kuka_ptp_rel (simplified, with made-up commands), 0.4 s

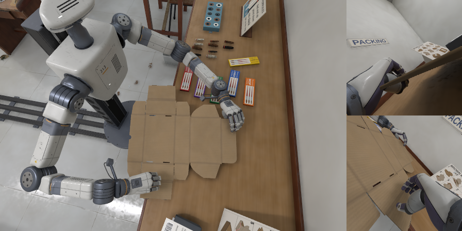R joints -10 66 18 114 90 -58 -26, 479 -372 845, 20 14 -97, 77 59 24, 39, tips 15 18 125, 21 72 125, 4 72 125, -12 72 122, -27 74 109. L joints 58 20 -60 62 -28 19 85, 751 -17 873, 50 -65 -57, -35 45 -82, 2, tips 16 -42 122, 21 -57 125, 4 -60 125, -12 -56 122, -28 -58 109. Torso joints 569. Base. Camera 624 -395 1676, -18 38 -90, 93 38 -3

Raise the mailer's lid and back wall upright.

R: PTP_REL {A1 -11.53, A2 -7.78, A3 12.14, A4 7.21, A5 -3.52, A6 -3.47, A7 0.55}
R: GRIP(42.1)
R: SET_thumb({thumb_x 0.4, thumb_y -2.3, thumb_z -1.0})
R: SET_index({index_x 0.0, index_y 1.5, index_z 0.0})
R: SET_middle({middle_x 0.0, middle_y 1.8, middle_z 0.0})
R: SET_ring({ring_x 0.0, ring_y 1.2, ring_z 0.0})
R: SET_little({little_x 0.0, little_y 1.8, little_z 0.0})
L: PTP_REL {A1 -0.01, A2 -0.04, A3 0.02, A4 -0.09, A5 0.02, A6 0.05, A7 -0.04}
L: GRIP(0.0)
